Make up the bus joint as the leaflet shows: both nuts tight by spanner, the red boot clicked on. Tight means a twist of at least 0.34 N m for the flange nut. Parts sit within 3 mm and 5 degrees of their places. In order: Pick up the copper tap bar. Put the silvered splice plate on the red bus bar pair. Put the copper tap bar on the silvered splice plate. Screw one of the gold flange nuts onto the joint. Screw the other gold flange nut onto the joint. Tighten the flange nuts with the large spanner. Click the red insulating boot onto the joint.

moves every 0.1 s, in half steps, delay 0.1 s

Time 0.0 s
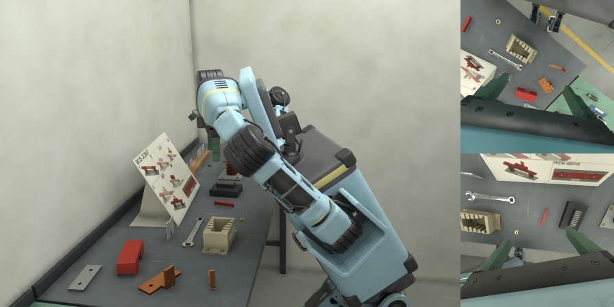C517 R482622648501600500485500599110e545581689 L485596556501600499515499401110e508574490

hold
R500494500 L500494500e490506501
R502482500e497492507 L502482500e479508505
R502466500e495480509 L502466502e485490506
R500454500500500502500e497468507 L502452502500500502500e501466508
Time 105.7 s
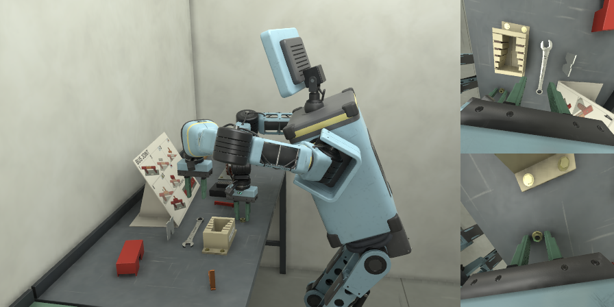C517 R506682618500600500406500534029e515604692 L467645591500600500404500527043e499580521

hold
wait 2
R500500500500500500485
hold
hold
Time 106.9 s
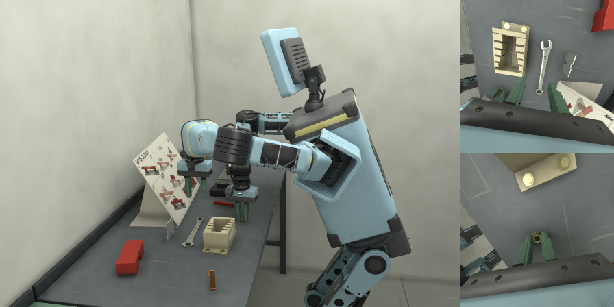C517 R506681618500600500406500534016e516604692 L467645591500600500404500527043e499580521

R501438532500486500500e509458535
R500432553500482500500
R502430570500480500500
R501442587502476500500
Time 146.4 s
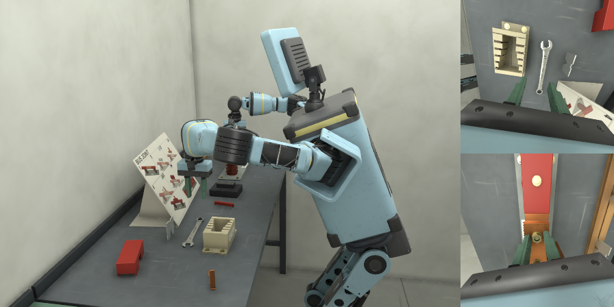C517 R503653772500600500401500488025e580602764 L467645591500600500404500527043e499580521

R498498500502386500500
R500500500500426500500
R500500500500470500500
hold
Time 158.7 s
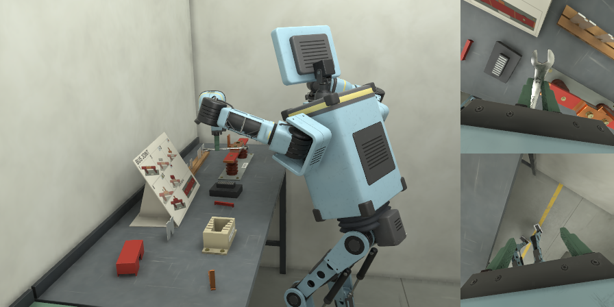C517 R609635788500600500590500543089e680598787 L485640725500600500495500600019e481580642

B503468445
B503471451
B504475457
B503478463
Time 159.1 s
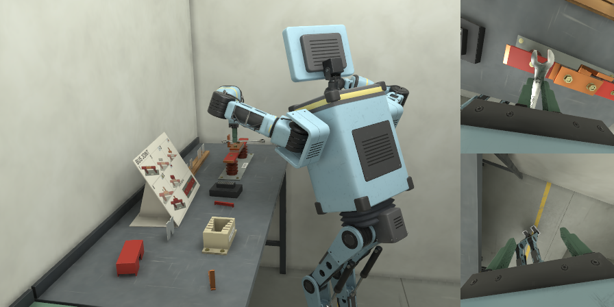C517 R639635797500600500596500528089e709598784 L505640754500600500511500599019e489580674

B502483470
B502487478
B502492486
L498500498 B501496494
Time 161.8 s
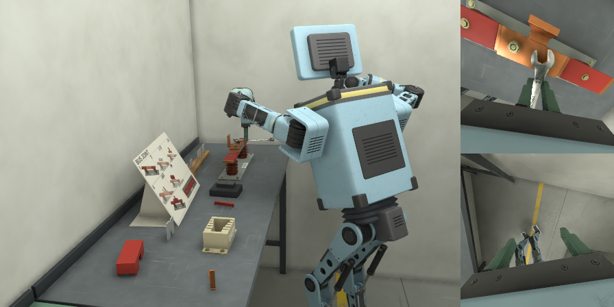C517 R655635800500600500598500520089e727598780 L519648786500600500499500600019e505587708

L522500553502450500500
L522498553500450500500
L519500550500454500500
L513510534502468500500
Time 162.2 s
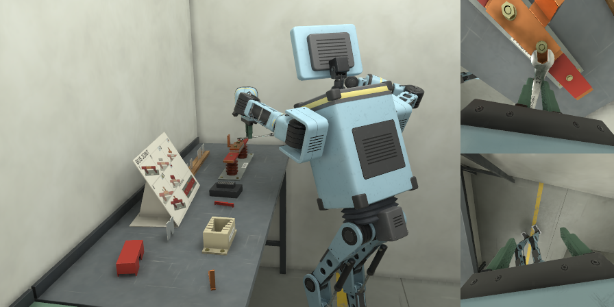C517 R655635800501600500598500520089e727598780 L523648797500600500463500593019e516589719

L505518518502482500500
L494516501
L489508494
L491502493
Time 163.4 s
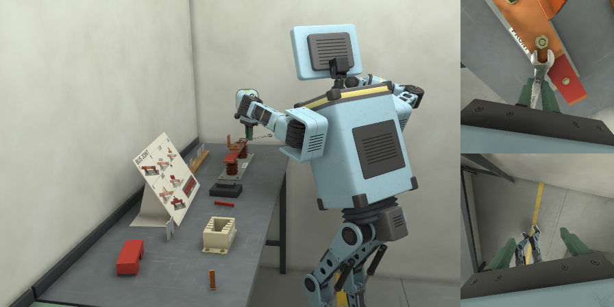C517 R655635800500600500598500520089e727598780 L523652800500600500452500588019e520592722

L493500495
L493500495
L497500496
L499498496
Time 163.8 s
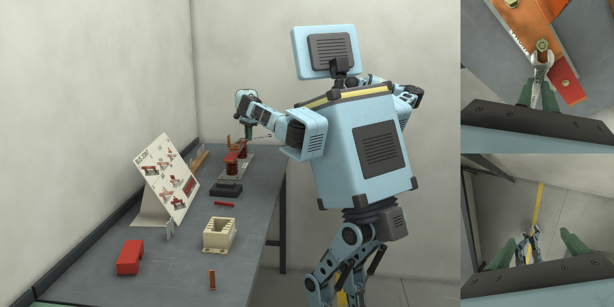C517 R655635800500600500598500520089e727598780 L522652799500600500452500588019e519592721

L501498494500502498500
L501498492500506498500
L503500490500512500500
L502500488500514500500
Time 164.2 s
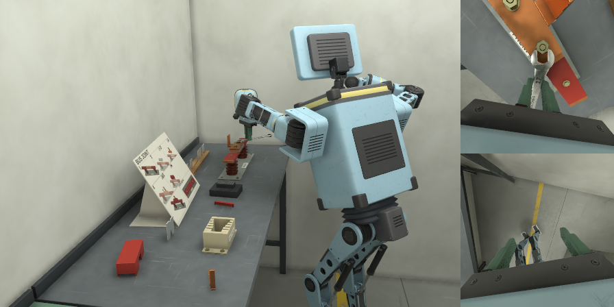C517 R655635800500600500598500520089e727598780 L522652798500600500454500589019e517592720

L500500488500514500500
L496500488498512498500
L495500491498508498500
L495500493
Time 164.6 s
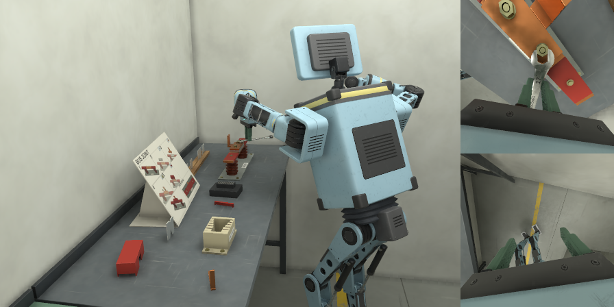C517 R655635800500600500598500520089e727598780 L522652796500600500464500593019e515591718

L493498493
L493498493
L495498495
L498500498
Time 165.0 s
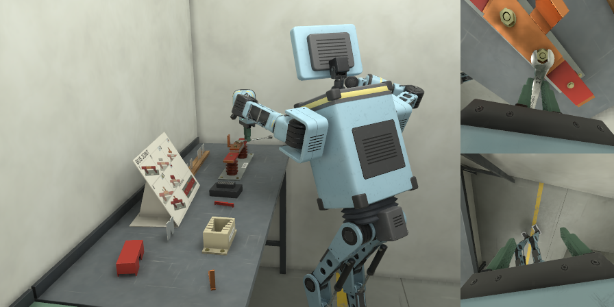C517 R655635800500600500598500520089e727598780 L520652794500600500466500594019e513591717

hold
hold
hold
L502498498500506500500
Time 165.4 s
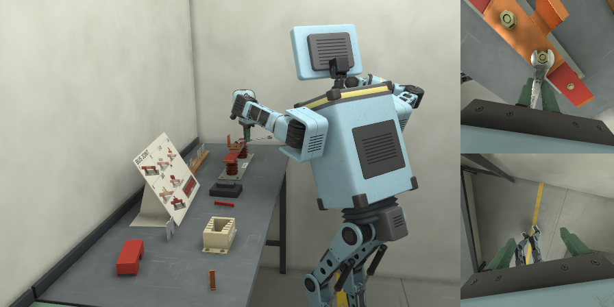C517 R655635800500600500598500520089e727598780 L520652794500600500465500594019e513591717

L503498493500514500500
L503498492500518500500
L503498492500520500500
L503498492500520500500
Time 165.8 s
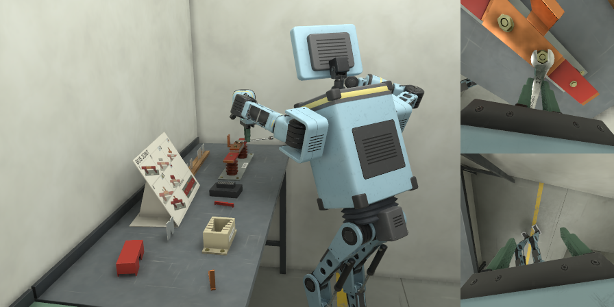C517 R655635800500600500598500520089e727598780 L520652793500600500475500597019e512590716

L503498490500520500500
L503498490500520500500
L503498490500522500500
L503498490500522500500
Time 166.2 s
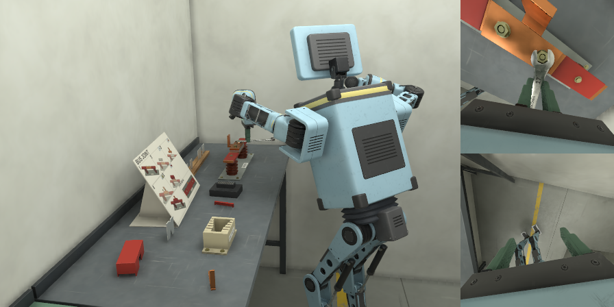C517 R655635800500600500598500520089e727598780 L521652791500600500489500599019e511590715

L503498490500522500500
L501498490500522500500
L501498490500522500500e492494489
L500498488500522500500e493492491
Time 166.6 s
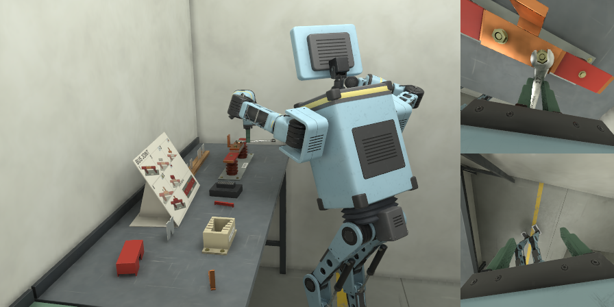C517 R655635800500600500598500520089e727598780 L521652789500600500503500600019e509590713

L500500488500524500500e490496487
L500500488500524500500e490498489
L500500488500522500500
L499500490500516500500
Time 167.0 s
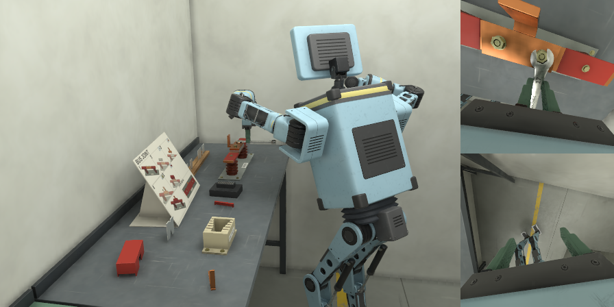C517 R655636800500600500598500520089e727598780 L521652788500600500517500599019e507589711

hold
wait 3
L500500498500500500500
L500500500500494500500
L500500502500490500500
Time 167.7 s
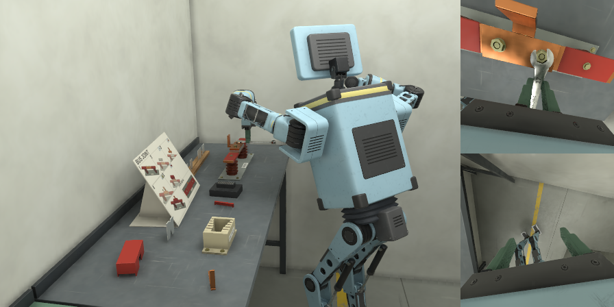C517 R655635800500600500598500520089e727598780 L521652787500600500520500598019e507589711

L503498504498490500500
L515498504
L527500502
L533500501
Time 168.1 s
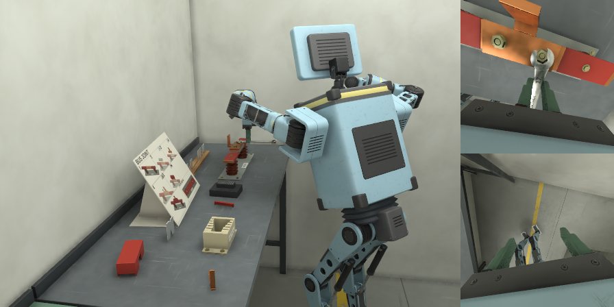C517 R655635800500600500598500520089e727598780 L522652788500600500515500599019e508589712

L530498496
L521496475500498498500
L505496455502498498500
L493496453502488498500
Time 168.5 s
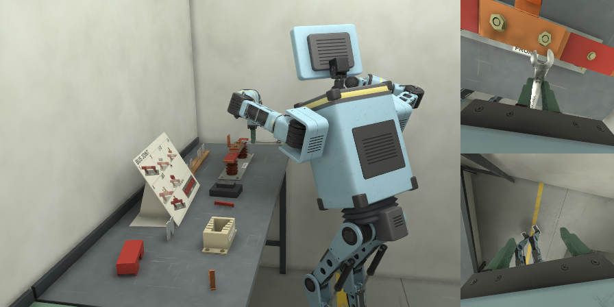C517 R655635800500600500598500520089e727598780 L528652786500600500515500599019e508588712

L487496464500478498500
L486498486498464500500
L485500506498452500500
L484502516500448500500
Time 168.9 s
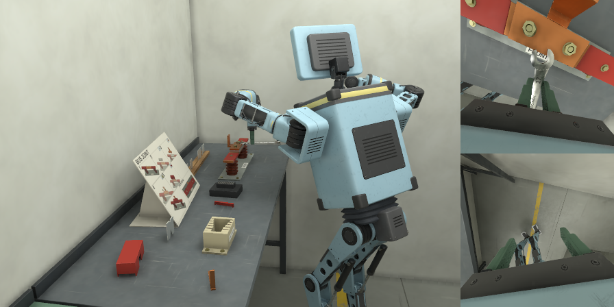C517 R655635800500600500598500520089e727598780 L525651779500600500499500600019e502586705

L483502519500450500500
L486500516500458500500
L487500510500470500500
L486500500500484500500
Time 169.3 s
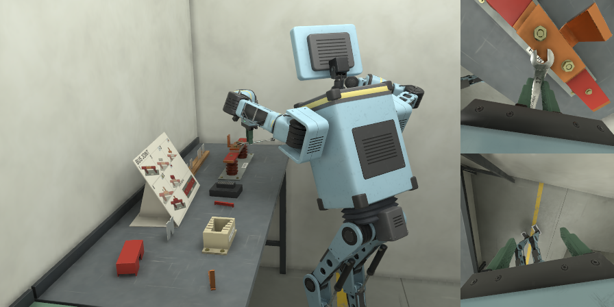C517 R655635800500600500598500520089e727598780 L522651782500600500463500593019e504586707

L485500494
L489500496
L496500499
hold
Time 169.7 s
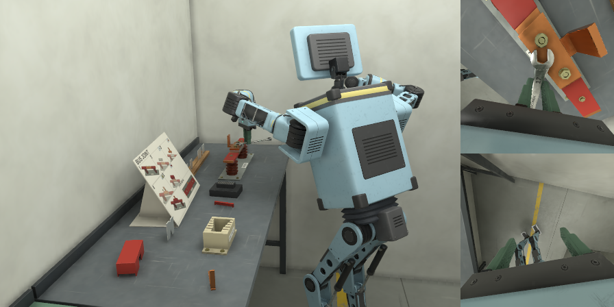C517 R655635800500600500598500520089e727598780 L520652782500600500457500590019e504586707

hold
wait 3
L498498498502498500500
L495498495500496500500
L493500493
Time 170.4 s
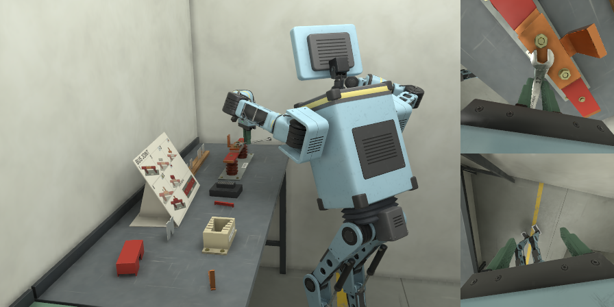C517 R655635800500600500598500520089e727598780 L519652782500600500456500590019e503586706

L493500495500498500500e500492498
L495500497
L501498496
L501500494500504500500
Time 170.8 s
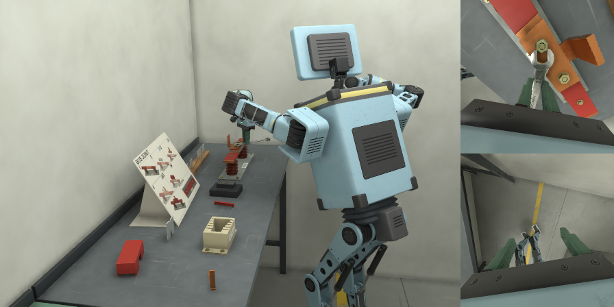C517 R655635800500600500598500520089e727599780 L518652781500600500455500589019e503585705

L501498492500506500500
L501498490500510500500
L500498488500514500500
L500500488498514498500
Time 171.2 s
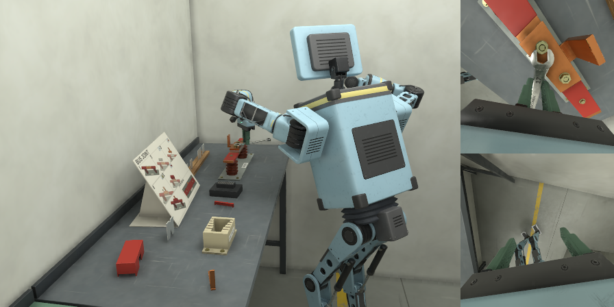C517 R655635800500600500598500520089e727599780 L518652780500600501460499592019e502585704

L498500488498512498500
L497500490500508500500
L495498493500504500500
L493498493
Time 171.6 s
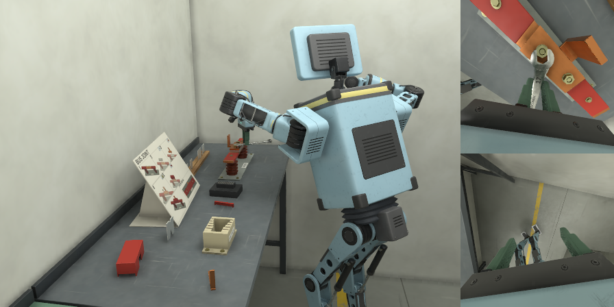C517 R655635800500600500598500520089e727599780 L517652777500600500469500595019e500585702

L491498493
L493500495
hold
hold
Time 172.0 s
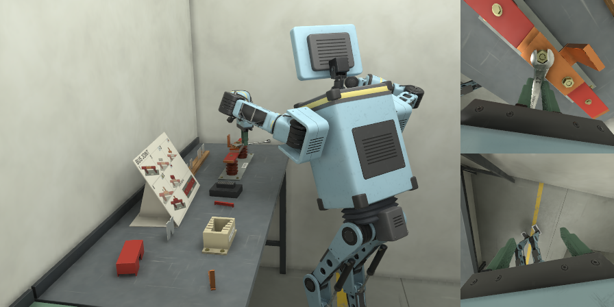C517 R655635800500600500598500520089e727599780 L516652776500600500469500595019e500585701

L501500496500506500500
L503498493500514500500
L503498492500518500500
L503498492500518500500
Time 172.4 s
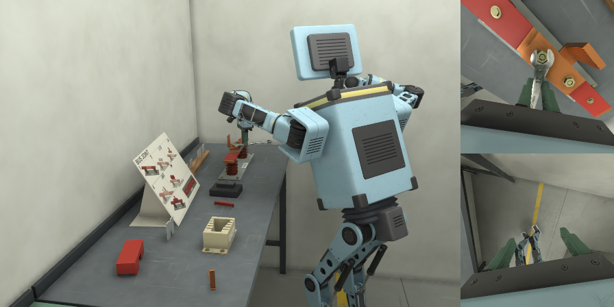C517 R655635800500600500598500520089e727599780 L516652776500600500474500597019e499585701

L503498490500520500500
L503498490500520500500
L503498490500520500500
L503498490500522500500
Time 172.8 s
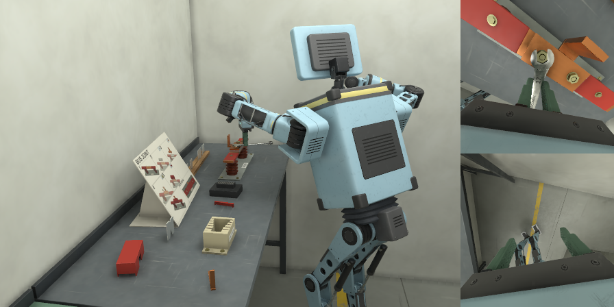C517 R655635800500600500598500520089e727599780 L517652774500600500487500599019e498585699

L503498490500522500500
L503498490500522500500
L501498490500522500500
L500498488500522500500
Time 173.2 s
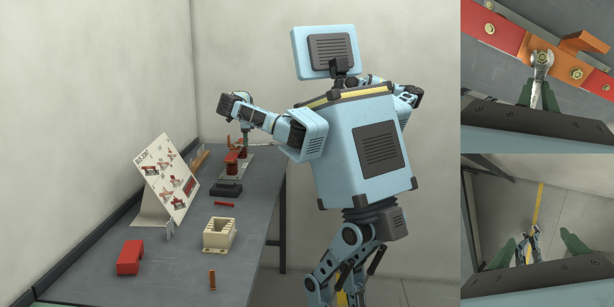C517 R655635800500600500598500520089e727599780 L517652772500600500501500600019e497585698

L500498488500524500500
L500498488500524500500
L500498488500524500500
L500498488500522500500
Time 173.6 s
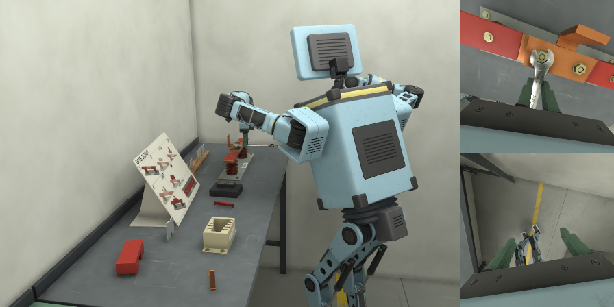C517 R655635800500600500598500520089e727599780 L517652770500600500515500599019e496586696

L501498490500516500500
hold
hold
hold
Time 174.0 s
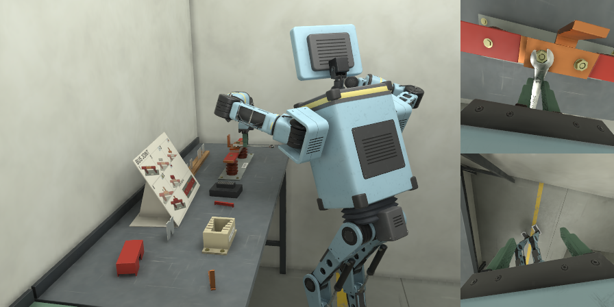C517 R655635800500600500598500520089e727599780 L517652769500600501524499597019e495586695

hold
L500498498498500500500
L500498500498494500500
L500498502498490500500
L503498504500490500500
L512500502
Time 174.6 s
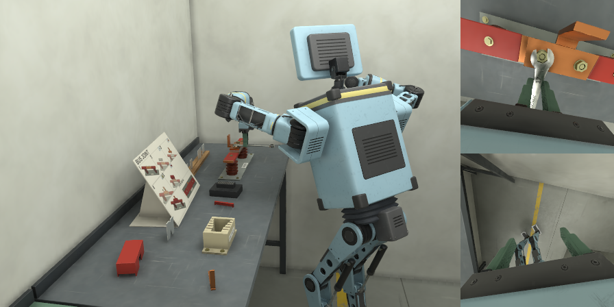C517 R655635800500600500598500520089e727599780 L517652770500600500520500598019e495586695

L525500502
L531498502
L529496502
L525484502
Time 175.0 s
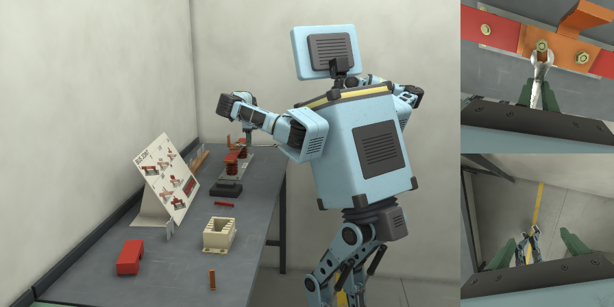C517 R655635800500600500598500520089e727599780 L522652770500600500518500598019e496586697

L516472500
L504464483e498474484
L491464463
L477470439
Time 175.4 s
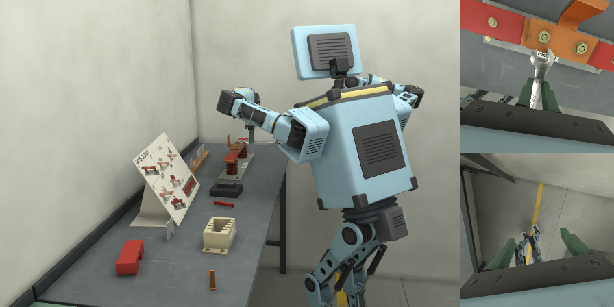C517 R655635800500600500598500520089e727598780 L524646768500600500518500598019e497582696

L468482420
L468484418
L471486427
L478488447
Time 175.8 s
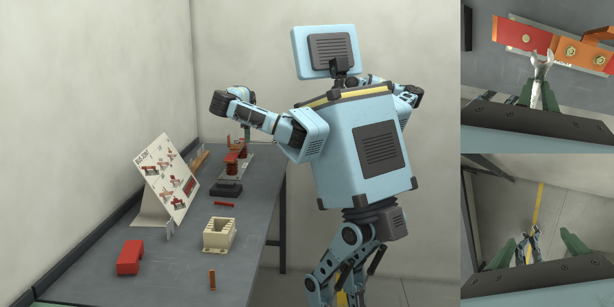C517 R655635800500600500598500520089e727598780 L518642752500600501518499598019e490580681

L485494464
L493496483
hold
hold
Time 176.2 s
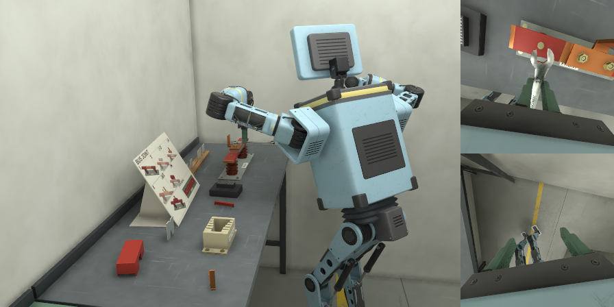C517 R655635800500600500598500520089e727598780 L515640745500600500518500598019e487580673

L500500500
hold
B501503505
B502507514
B504513524
